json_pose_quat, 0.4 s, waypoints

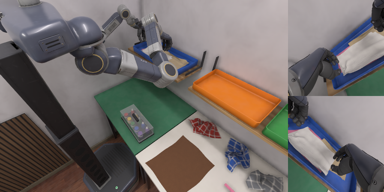R 589 -128 474, 4 0 -100, 100 -2 4, 19, tips 15 30 124, 21 64 125, 4 64 125, -13 65 121, -27 66 109. L 629 69 472, 3 0 -100, -97 25 -3, 19, tips 15 -29 124, 21 -64 125, 4 -64 126, -13 -64 122, -28 -66 109. Base. Camera -116 -655 915, 50 52 -69, 67 -74 -6
{"right": {"position": [0.589, -0.128, 0.474], "rotation": [0.013, 0.714, 0.699, 0.014], "gripper": 0.019, "thumb": [0.015, 0.030, 0.124], "index": [0.021, 0.064, 0.125], "middle": [0.004, 0.064, 0.125], "ring": [-0.013, 0.065, 0.121], "little": [-0.027, 0.066, 0.109]}, "left": {"position": [0.629, 0.069, 0.472], "rotation": [0.010, -0.613, 0.790, -0.010], "gripper": 0.019, "thumb": [0.015, -0.029, 0.124], "index": [0.021, -0.064, 0.125], "middle": [0.004, -0.064, 0.126], "ring": [-0.013, -0.064, 0.122], "little": [-0.028, -0.066, 0.109]}, "base": [0.000, 0.000, 0.000]}

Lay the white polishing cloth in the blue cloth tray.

{"right": {"position": [0.584, -0.129, 0.476], "rotation": [0.015, 0.716, 0.698, 0.015], "gripper": 0.055, "thumb": [0.015, 0.008, 0.124], "index": [0.021, 0.085, 0.125], "middle": [0.004, 0.083, 0.125], "ring": [-0.013, 0.084, 0.121], "little": [-0.028, 0.085, 0.109]}, "left": {"position": [0.625, 0.071, 0.475], "rotation": [0.013, -0.613, 0.790, -0.015], "gripper": 0.055, "thumb": [0.015, -0.009, 0.124], "index": [0.021, -0.085, 0.125], "middle": [0.004, -0.082, 0.126], "ring": [-0.013, -0.086, 0.122], "little": [-0.028, -0.085, 0.109]}}
